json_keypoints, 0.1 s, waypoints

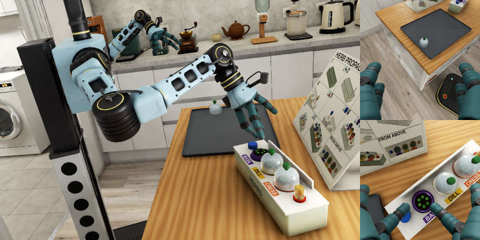R 497 -476 1018, 39 -34 -86, -65 -76 0, 112, tips 19 -80 124, 19 79 125, -19 24 131, -19 -24 131. L 406 321 1139, 36 -65 -66, -86 -51 3, 112, tips 19 66 131, 19 -66 131, -19 -66 131, -19 66 131. Camera 160 -1163 1385, 15 91 -39, 96 -22 -15
{"right": {"points": [449.7, -436.2, 1120.4, 539.4, -426.3, 1017.5, 454.1, -526.7, 1017.8], "thumb": [18.6, -79.8, 124.3], "index": [18.6, 79.4, 124.6], "middle": [-18.6, 24.0, 131.1], "ring": [-18.6, -24.1, 131.2]}, "left": {"points": [362.4, 399.4, 1219.0, 349.2, 287.3, 1141.6, 462.4, 354.4, 1137.1], "thumb": [18.6, 66.1, 131.0], "index": [18.6, -66.2, 131.0], "middle": [-18.6, -66.2, 131.0], "ring": [-18.6, 66.2, 131.0]}}

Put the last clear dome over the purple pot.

{"right": {"points": [452.4, -368.1, 1110.5, 538.7, -342.0, 1007.4, 473.2, -456.3, 1007.8], "thumb": [18.6, -79.3, 124.0], "index": [18.6, 79.3, 124.8], "middle": [-18.6, 24.8, 131.3], "ring": [-18.6, -24.6, 130.9]}, "left": {"points": [362.5, 400.3, 1218.7, 349.3, 288.1, 1141.4, 462.6, 355.2, 1136.9]}}
